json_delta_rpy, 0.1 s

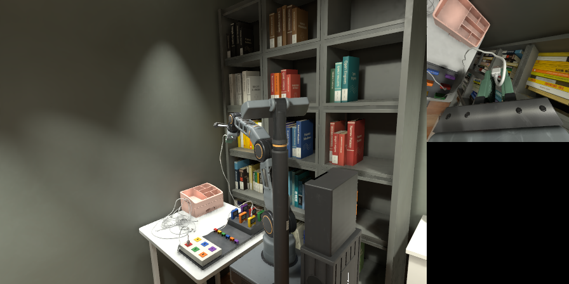R 541 -206 502, 63 -28 -73, 51 -56 66, 15. Base. Camera -495 832 762, 74 -65 -18, -67 -74 -6

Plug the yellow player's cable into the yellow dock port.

{"arm": {"position": {"x": -5.8, "y": -10.0, "z": 25.1}, "rotation": {"roll": -5.4, "pitch": -3.7, "yaw": 1.3}, "grip": 0.06}}
